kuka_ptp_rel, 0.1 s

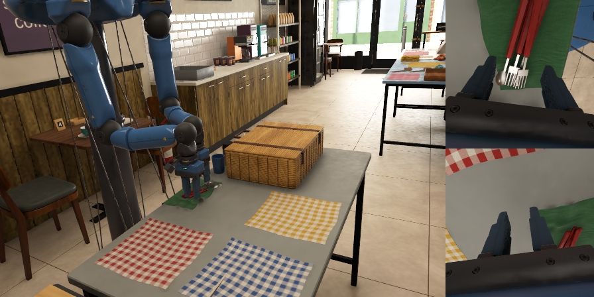R joints -8 3 96 0 -99 -82, 453 -165 895, -1 0 -100, -100 1 1, 30. L joints -36 -2 96 -3 -95 112, 362 23 865, 1 5 -100, -97 23 0, 66. Torso joints 802. Base. Camera 1115 -1030 1451, -49 80 -34, 87 49 -7

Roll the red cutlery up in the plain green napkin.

R: PTP_REL {A1 0.48, A2 0.44, A3 -0.39, A4 0.00, A5 -0.05, A6 -0.48}
L: PTP_REL {A1 -0.23, A2 0.21, A3 -1.00, A4 0.62, A5 0.93, A6 -0.58}
